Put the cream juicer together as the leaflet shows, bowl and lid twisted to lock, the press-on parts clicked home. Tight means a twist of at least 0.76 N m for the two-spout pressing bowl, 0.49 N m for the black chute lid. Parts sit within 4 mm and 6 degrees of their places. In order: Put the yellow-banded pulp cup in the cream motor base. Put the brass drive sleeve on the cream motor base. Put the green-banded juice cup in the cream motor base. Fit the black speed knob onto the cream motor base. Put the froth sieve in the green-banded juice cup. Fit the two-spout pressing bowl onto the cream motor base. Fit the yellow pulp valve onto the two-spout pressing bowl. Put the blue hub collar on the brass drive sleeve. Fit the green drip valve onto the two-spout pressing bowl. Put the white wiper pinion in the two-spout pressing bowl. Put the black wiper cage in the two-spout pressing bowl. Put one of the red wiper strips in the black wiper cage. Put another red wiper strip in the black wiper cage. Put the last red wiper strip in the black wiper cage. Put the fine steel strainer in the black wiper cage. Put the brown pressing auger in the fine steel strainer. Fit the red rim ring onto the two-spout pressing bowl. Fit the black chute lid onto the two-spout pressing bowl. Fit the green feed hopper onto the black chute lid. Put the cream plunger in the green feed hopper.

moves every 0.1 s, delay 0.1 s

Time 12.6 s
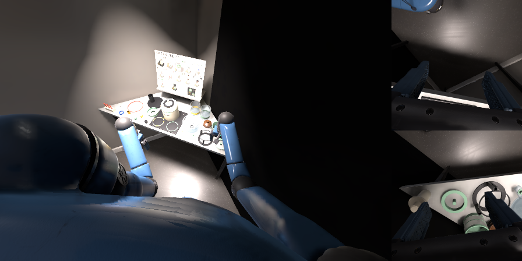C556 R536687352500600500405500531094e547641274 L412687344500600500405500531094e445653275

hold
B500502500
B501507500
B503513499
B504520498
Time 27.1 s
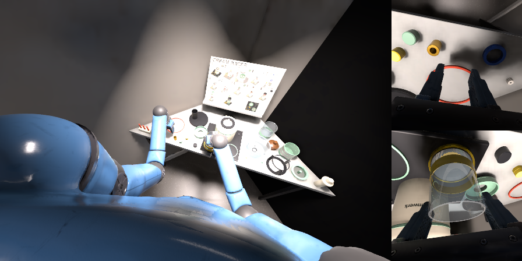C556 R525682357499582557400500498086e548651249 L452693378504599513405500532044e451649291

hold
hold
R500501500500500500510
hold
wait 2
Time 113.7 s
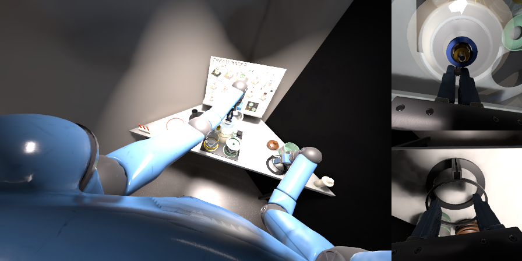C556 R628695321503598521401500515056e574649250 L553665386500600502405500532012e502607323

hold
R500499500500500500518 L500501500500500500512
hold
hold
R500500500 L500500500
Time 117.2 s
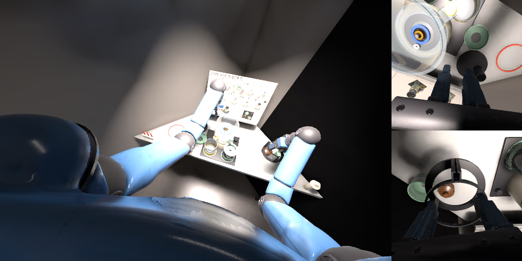C556 R612669333503598521401500515070e574646259 L523663386500600505400500502024e484628316

R464478529504500499500 L450515499501483500500
R463478529504499499500 L449516500501483501500
R463478529504499499500 L449516500502483501500
R462479528504500500500 L450516500502483501500
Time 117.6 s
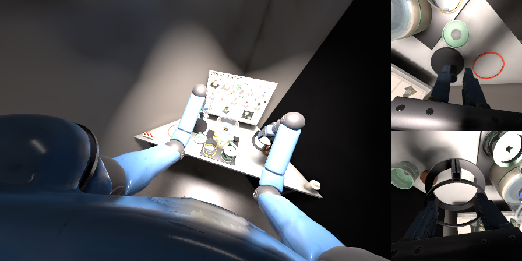C556 R596660346505597525401501514070e569644267 L500670386499600506403500476024e472636311

R462479528504500500500 L450516500501483501500
R463479528504500500500 L450515500501483501500
R463480527503500501500 L450516499502483501500
R462480526502499501500 L450516499502483501500
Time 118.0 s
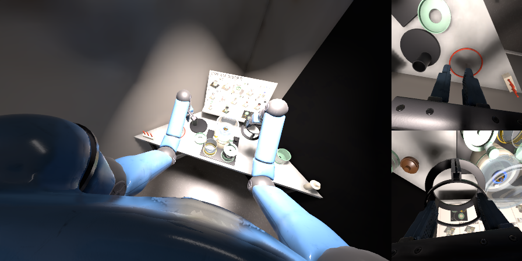C556 R579651359505595530401501515070e564639276 L478677385496600508413500451024e463642306

R461480526502499501500 L450516500501483501500
R461483525500500501500 L450517500501483502500
R462490524497500501500 L450518499501483502500
R469504519493500501500 L450517499501483501500
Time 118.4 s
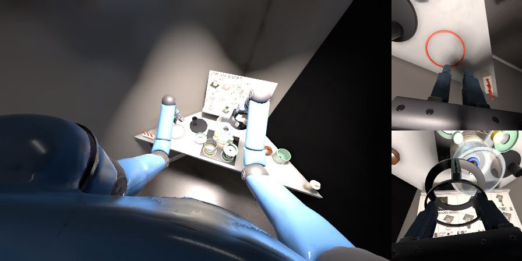C556 R562643371504595532401499514070e557632287 L455685385492599508429500430024e455644302

R476518513490500501500 L450517500501483501500
R486529507493500501500 L451517500501483502500
R493532504 L451517500501483502500
R498520501 L452517499501485502500
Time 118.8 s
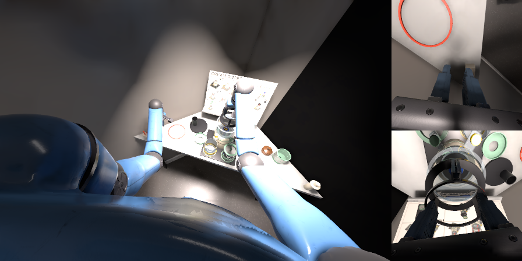C556 R551649377503598520401500514070e552626293 L433693385488599507450500414024e448644302

R500506499 L453518499501489502500
L460518499500494501500
L469515500
L483508500
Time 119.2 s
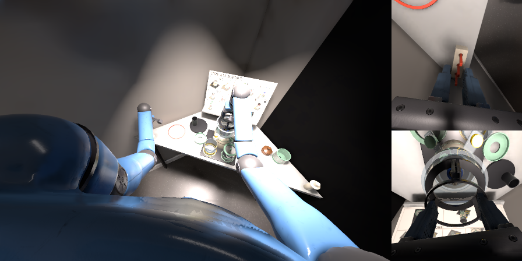C556 R550655377503598521401500514070e551628292 L413701385486599505465500406024e441643304

L495502500
hold
hold
hold
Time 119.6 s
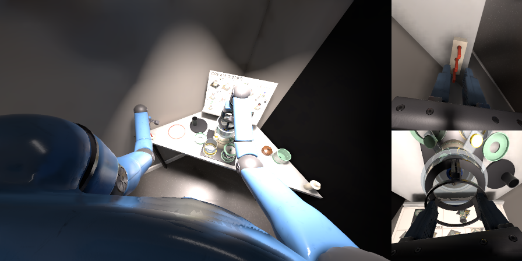C556 R550655377503598521401500514070e552628291 L408704385485599505465500406024e439642305

hold
hold
R499499500
hold
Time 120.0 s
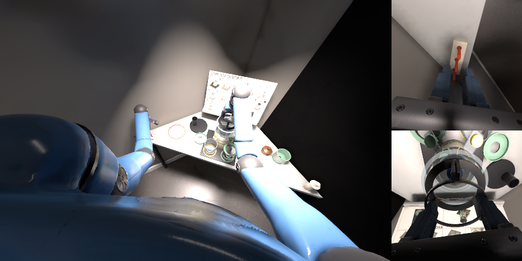C556 R550655377503598521401500514070e552628291 L408703385485599505465500406024e439642305

hold
hold
hold
R501500499
R501502499
